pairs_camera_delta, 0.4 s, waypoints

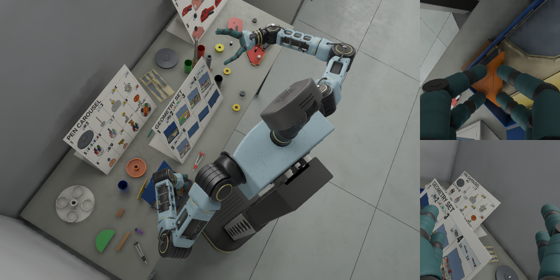R 57 -392 1397, -95 29 -11, -27 -95 -12, 112, tips 19 -66 131, 19 66 131, -19 66 131, -19 -66 131. L -133 205 1541, 25 24 94, -93 32 16, 10, tips 18 15 131, 19 -11 131, -19 -13 130, -19 15 130. Base. Camera 1560, 9 -34 -93

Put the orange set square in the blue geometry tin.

R: position x=+0 y=+0 z=+0 rotation rx=+0.0 ry=+0.0 rz=+0.0 | L: position x=-1 y=+3 z=+7 rotation rx=-0.1 ry=-0.4 rz=+0.1 grip=-10 thumb thumb_x=+0 thumb_y=-8 thumb_z=-3 index index_x=+0 index_y=+12 index_z=-5 middle middle_x=+0 middle_y=+11 middle_z=-5 ring ring_x=+0 ring_y=-10 ring_z=-4 | base forward=+0 left=+0 turn_left=+0.0
